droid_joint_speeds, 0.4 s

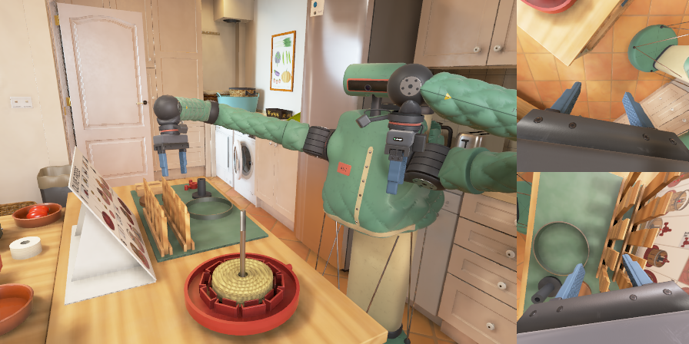R joints 111 59 -99 107 -70 84 -60, 737 -290 176, 4 24 -97, 95 30 12, 69. L joints 126 72 -94 131 118 -105 -8, 493 339 262, 0 0 -100, -94 -34 0, 76. Torso joints 545. Base. Camera 1151 674 476, -60 -75 -28, -79 62 2

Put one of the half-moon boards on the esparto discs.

[0.01, 0.46, 0.02, 0.00, 0.07, 0.09, 0.27, 0.37, 0.00, 0.00, 0.00, 0.00, 0.00, 0.00, 0.00, 0.31, 0.001, 0.000, 0.000, 0.000]
